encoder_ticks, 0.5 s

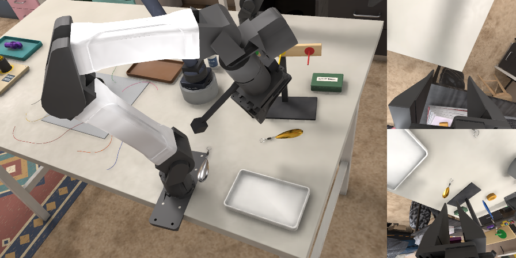R joints 33 -27 129 58 75 -21, 211 -167 109, 14 41 -90, -84 53 11, 22. L joints 1 28 72 83 91 1, 398 296 112, -5 2 -100, 0 100 2, 75. Camera 397 -671 662, -40 58 -71, 91 35 -22
2422,1739,3512,2705,2897,1815,22,2059,2364,2872,2991,3082,2061,75

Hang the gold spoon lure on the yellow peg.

2514,1799,3589,2546,3072,2187,22,2059,2364,2872,2991,3082,2061,75
